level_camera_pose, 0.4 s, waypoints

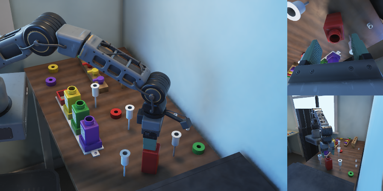R 64 822 842, 0 100 0, -21 0 -98, 70. Base. Camera 1728, 3 62 79, 100 -5 0
R516705460500600500479500402070 B500500500

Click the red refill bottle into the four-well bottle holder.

R516721461500600500480500402070
